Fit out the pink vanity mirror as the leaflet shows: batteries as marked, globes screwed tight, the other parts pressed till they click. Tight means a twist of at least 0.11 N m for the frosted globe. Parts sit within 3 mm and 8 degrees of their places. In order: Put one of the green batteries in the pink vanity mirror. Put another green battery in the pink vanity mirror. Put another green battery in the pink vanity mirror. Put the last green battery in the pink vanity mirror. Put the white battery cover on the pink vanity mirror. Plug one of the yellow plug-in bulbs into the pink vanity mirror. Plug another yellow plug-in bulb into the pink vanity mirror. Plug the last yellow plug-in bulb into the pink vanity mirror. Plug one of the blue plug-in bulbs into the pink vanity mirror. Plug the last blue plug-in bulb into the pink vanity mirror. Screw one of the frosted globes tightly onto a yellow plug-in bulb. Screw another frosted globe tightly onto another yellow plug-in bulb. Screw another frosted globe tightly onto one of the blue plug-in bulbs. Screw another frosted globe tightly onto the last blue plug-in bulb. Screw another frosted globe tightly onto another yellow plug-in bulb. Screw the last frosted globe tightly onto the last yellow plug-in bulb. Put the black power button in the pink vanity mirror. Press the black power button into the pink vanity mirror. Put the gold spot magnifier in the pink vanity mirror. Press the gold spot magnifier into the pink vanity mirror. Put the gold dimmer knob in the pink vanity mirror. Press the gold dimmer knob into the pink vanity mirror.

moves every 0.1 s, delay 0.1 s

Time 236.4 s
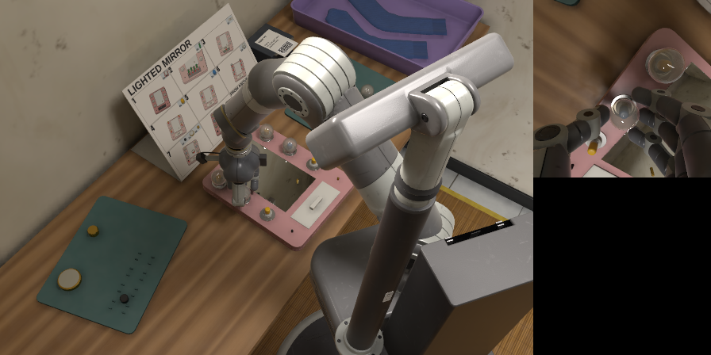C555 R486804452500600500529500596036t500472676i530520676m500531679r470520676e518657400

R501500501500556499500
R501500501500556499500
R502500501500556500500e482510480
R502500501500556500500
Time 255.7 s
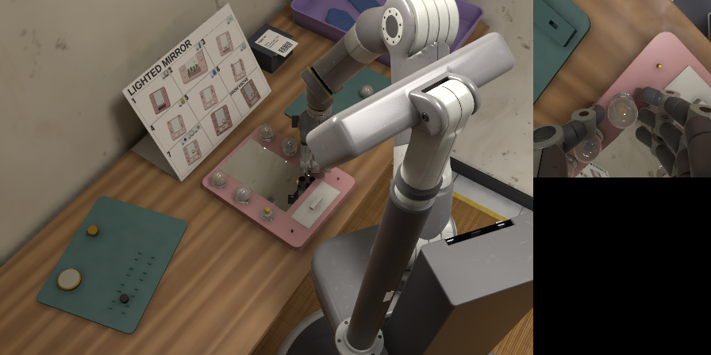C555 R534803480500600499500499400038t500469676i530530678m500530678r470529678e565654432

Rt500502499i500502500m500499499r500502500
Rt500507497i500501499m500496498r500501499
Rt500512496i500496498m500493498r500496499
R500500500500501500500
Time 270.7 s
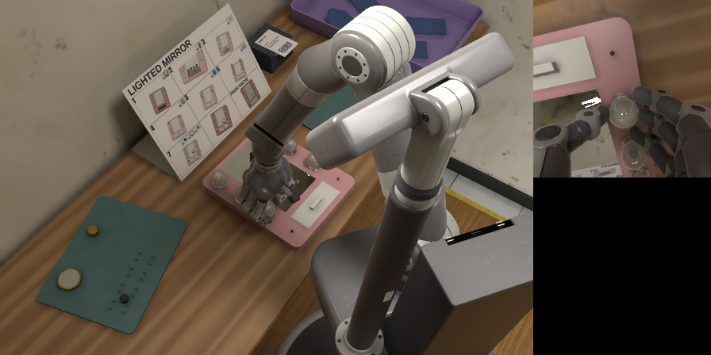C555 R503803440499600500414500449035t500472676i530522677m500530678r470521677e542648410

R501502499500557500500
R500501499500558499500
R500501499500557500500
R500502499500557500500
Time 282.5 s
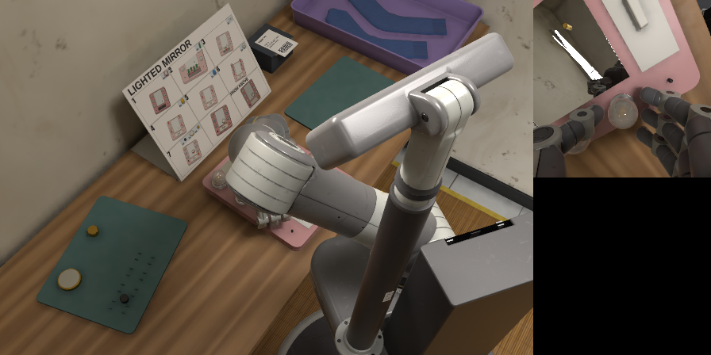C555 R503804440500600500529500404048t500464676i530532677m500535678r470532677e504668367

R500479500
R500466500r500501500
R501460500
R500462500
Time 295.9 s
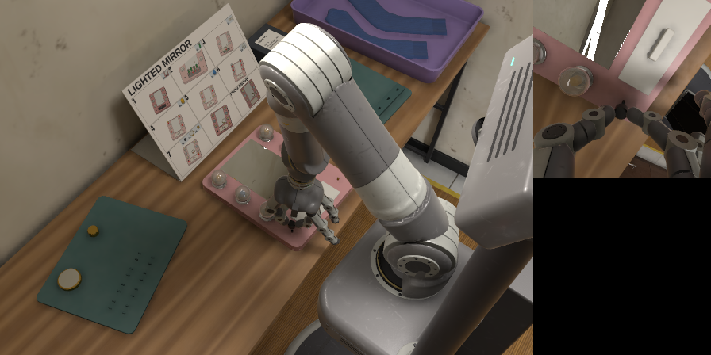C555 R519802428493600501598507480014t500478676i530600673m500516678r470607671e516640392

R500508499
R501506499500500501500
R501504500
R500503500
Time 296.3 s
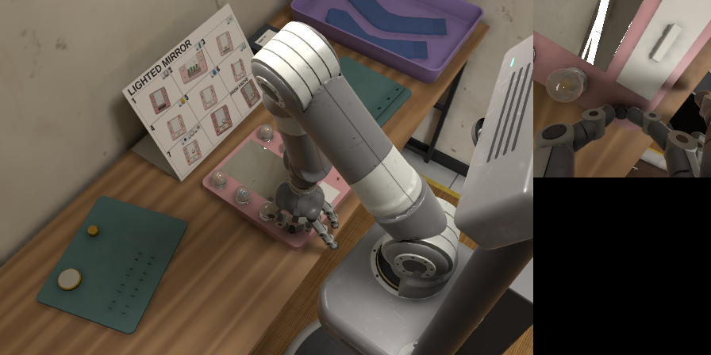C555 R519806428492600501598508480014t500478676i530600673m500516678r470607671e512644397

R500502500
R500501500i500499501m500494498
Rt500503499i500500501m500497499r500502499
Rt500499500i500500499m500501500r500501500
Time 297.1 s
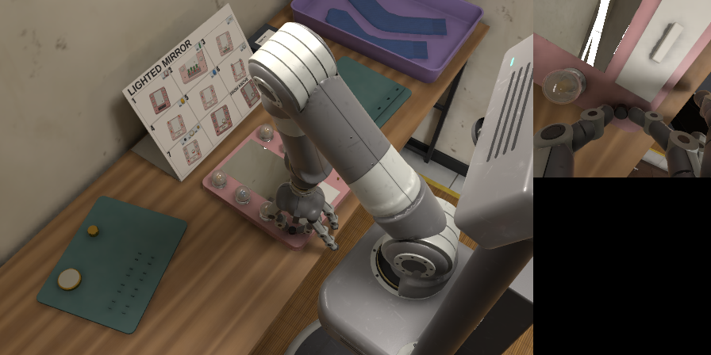C555 R519807428492600501598508480019t500476676i530600673m500519679r470607671e512645397

Rt500496500i500516491r500512491
Ri500518489r500509493
Rt500500499i500515489m500501499r500513490
Ri500509493r500511491
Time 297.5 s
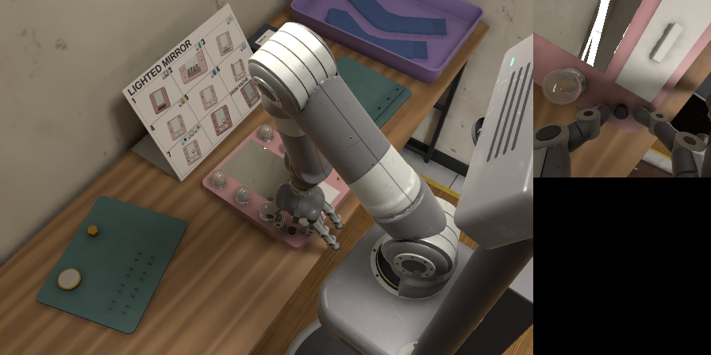C555 R519807427492600501598508480031t500472677i530615665m500526679r470613667e512645397

Ri500504496
Ri500505496r500505496
Ri500504496r500503497
hold
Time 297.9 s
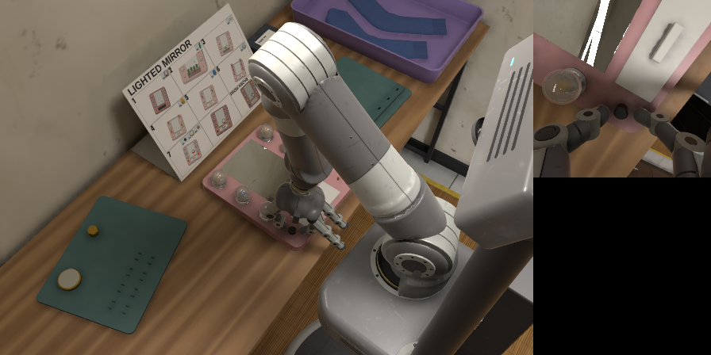C555 R519807427492600501598508480030t500472676i530621660m500525678r470623659e512645397

Ri500502498
R500497500
R500493500
R501490500
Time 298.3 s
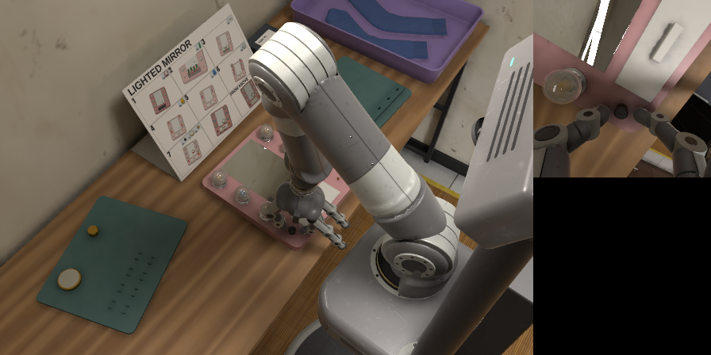C555 R519807428492600501598508480030t500472676i530625657m500525678r470624657e512644397

R502489500500500499500e511489496
R505491499500500496500e506492494
R510496497499500493500e495499490
R511500497499500492500e488505488
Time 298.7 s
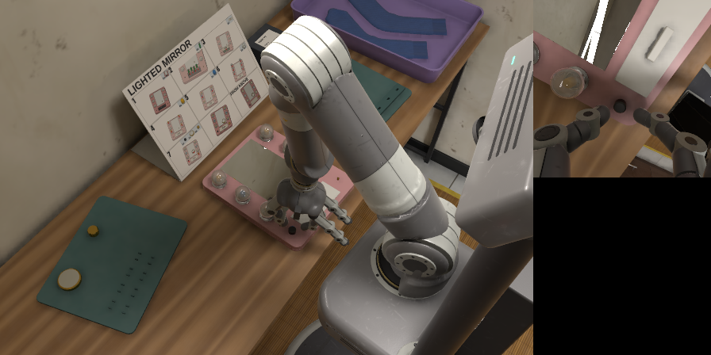C555 R520802427494600501598506480030t500472676i530625657m500525678r470624657e516640394

R511502497499500493500e486508488
R509503498499500495500e488508492
R505504499499500497500e492506499
R501506500
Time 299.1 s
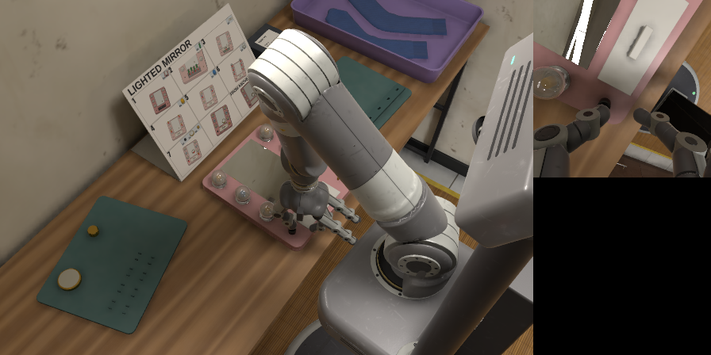C555 R525803426504600499598496480030t500472676i530625657m500525678r470624657e511642390

R500507499
R500507500
R501508500
R501509500
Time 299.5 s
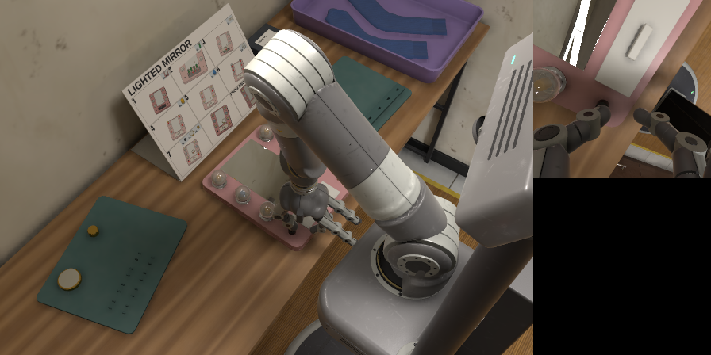C555 R525805426504600499598496480029t500473675i530625657m500525678r470624657e510644392

R502510500t500498502
R502511499t500497503
R503510499
R503507499t500495504
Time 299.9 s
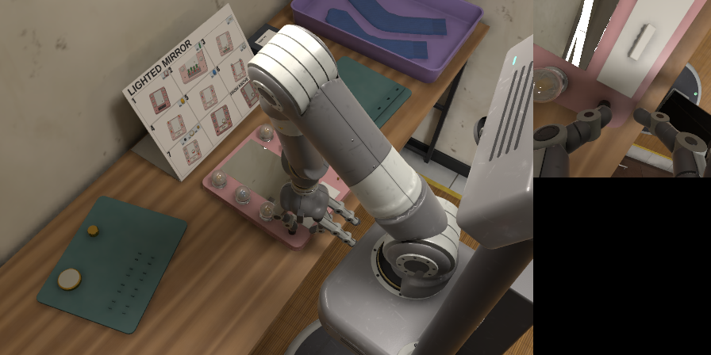C555 R524805426502600500598498480027t500475673i530625657m500525678r470624657e512643394

R503503499t500495504
R503499499t500495504
R502497499t500495503
R500497500
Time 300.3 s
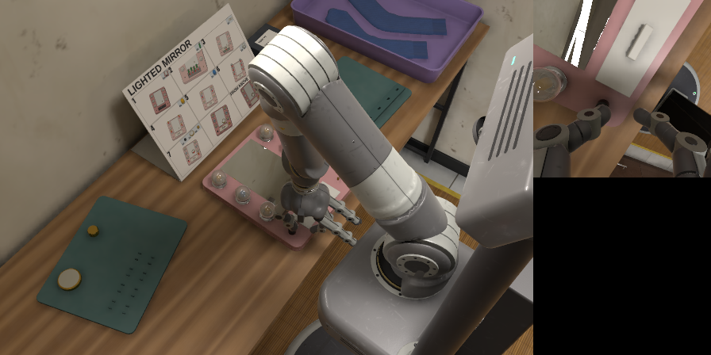C555 R525804426503600499598497480029t500472676i530625657m500525678r470624657e512643393

R500498500t500500499
Rt500502498
hold
hold
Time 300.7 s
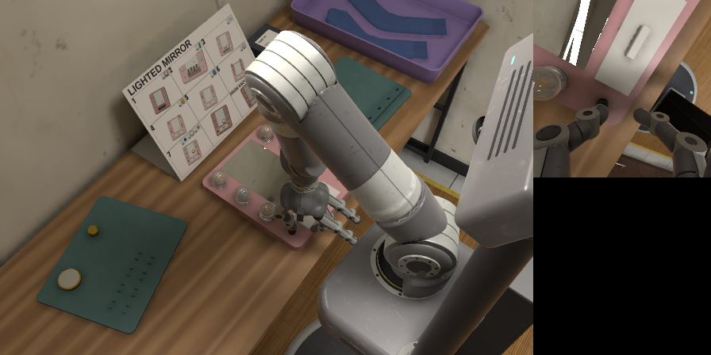C555 R525803426505600499598495480031t500471677i530625657m500525678r470624657e511643390

R500498500
R500495500
R499486500
R500476500t500498500m500502501
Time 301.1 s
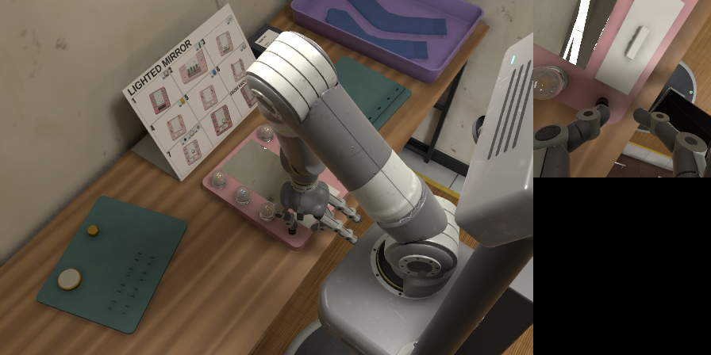C555 R525802426505600499598495480030t500472676i530625657m500525678r470624657e511642389

R495470498500499500500t500490500m500511501
R489470497t500482500m500519500
R477480496500499500500
R465492494500498500500
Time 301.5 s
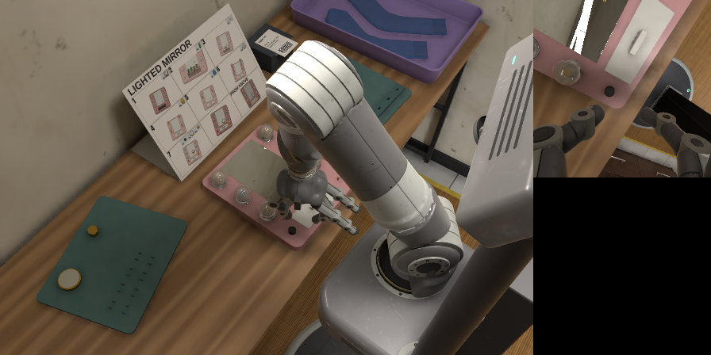C555 R522789425504600499598496481053t500461676i530625657m500538678r470624657e518635377

R454499491500496500500
R446501489500496500500
R442500488500496500500
R441500488500495501500t500499500
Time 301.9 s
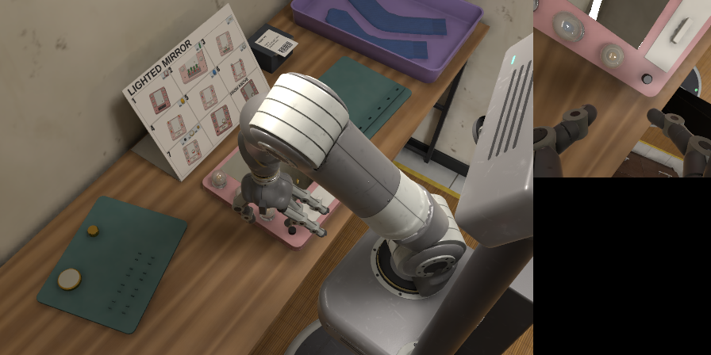C555 R501788421505600500599495486067t500454676i530625657m500544678r470624657e513639366

R441500488500495502500
R442500488500496502500
R441500488500496501500
R441500488500496501500
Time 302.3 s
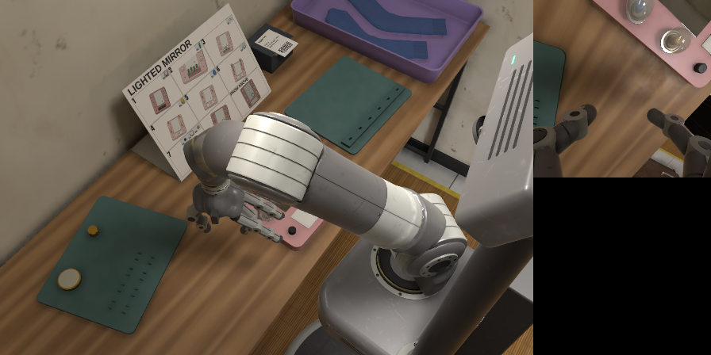C555 R475788415504600500600496493067t500454676i530625657m500544678r470624657e505646357

R441500488500496502500
R441500488500496502500
R442500488499496502500
R442500488499495502500
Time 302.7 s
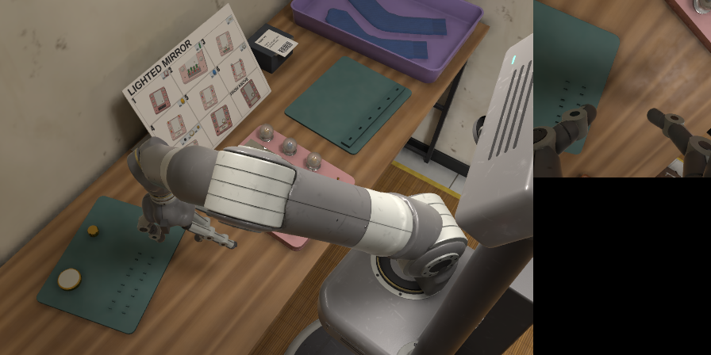C555 R448788410504600501600496499067t500454676i530625657m500544678r470624657e497655352

R442500489500496502500
R442500489500496501500
R441500489500496501500
R441500490500496502500
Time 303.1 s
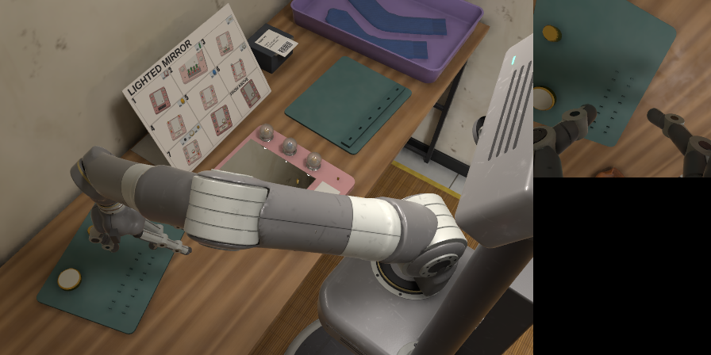C555 R422788404503600500600497505067t500454676i530625657m500544678r470624657e488667351

R444500490500496503500
R446500490500496502500
R449500490499496502500
R453501492499497502500
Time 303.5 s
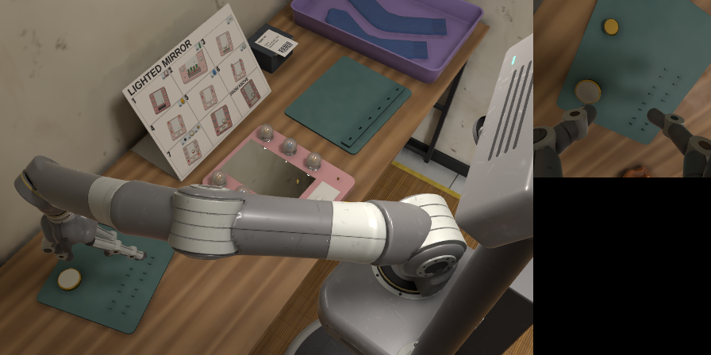C555 R398788399502600501599497511067t500454676i530625657m500544678r470624657e480683356

R464505495500497502500
R476514497500498502500
R486515499
R494508501
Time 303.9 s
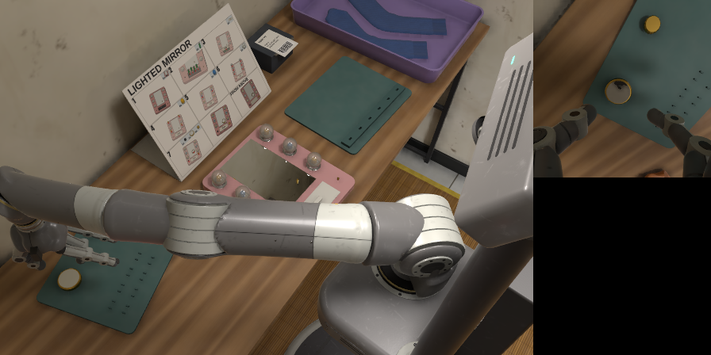C555 R384792396502600501599498515067t500454676i530625657m500544678r470624657e474699365

hold
hold
hold
R500509500
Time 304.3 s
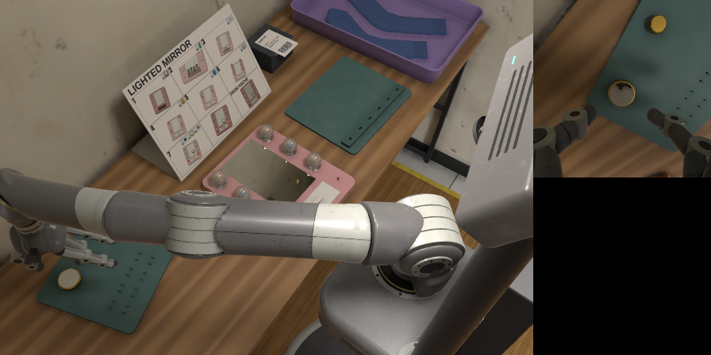C555 R383793396501600500599499515067t500454676i530625657m500544678r470624657e474701366

R501519500
R501533500500500501500
R501539501
R501531501
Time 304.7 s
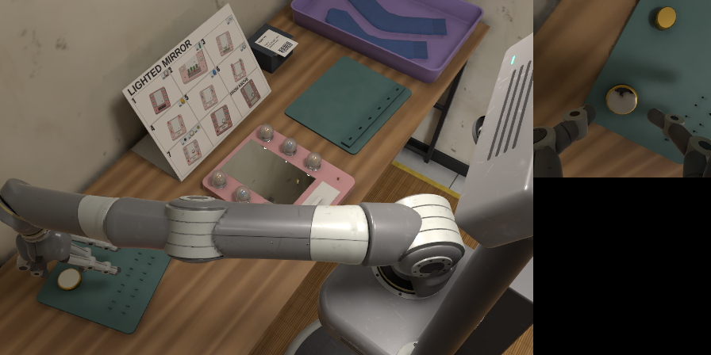C555 R383804396500600500599500515067t500454676i530625657m500544678r470624657e473705366

R500517501t500504500m500496500
R500509500499499501500t500512500m500488500
R500506499t500512500
Rt500512500m500488500
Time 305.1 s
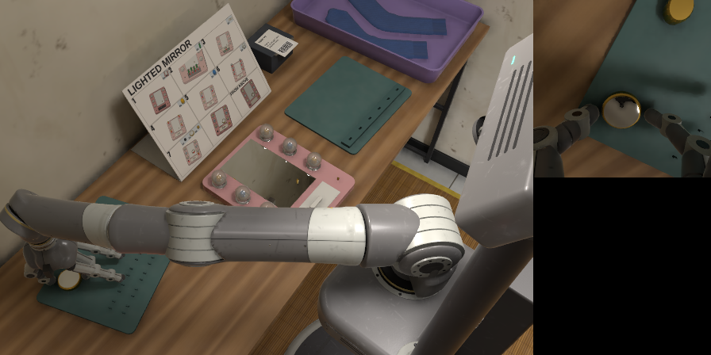C555 R383811396499600500599501516055t500459676i530625657m500538678r470624657e473711367

R500501500t500501499i500499501m500498499
Rt500503499i500494505m500493498r500494505
Ri500493506m500492498r500493506
R500500500t500505499i500493506m500491499r500493506
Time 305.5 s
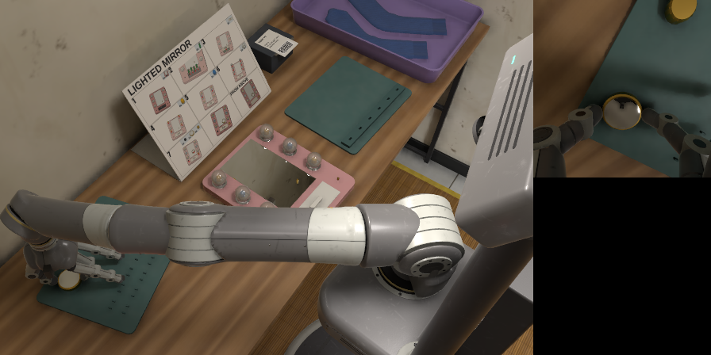C555 R383812396499600499599501516051t500462676i530622659m500536678r470622659e473711368

R500497500i500492506r500492506
R500494500i500492506r500492506
R500490500t500506499i500492506r500492506
R502486501i500492505r500492505
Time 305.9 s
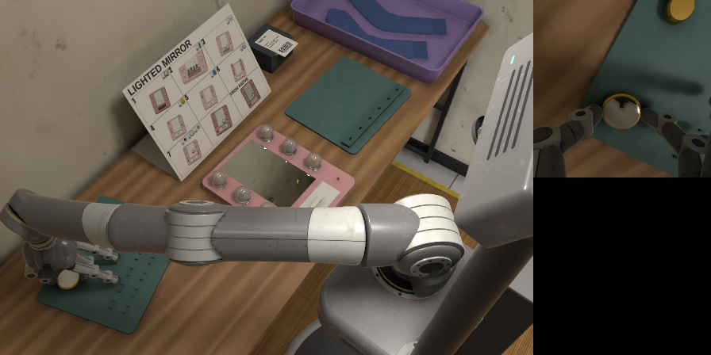C555 R383810396499600499599501516050t500462676i530613666m500535678r470613667e473710367

R506476504i500493504r500493504
R513467507
R523462511i500495503m500492498r500495503
R534464516i500495503r500495503e513453484
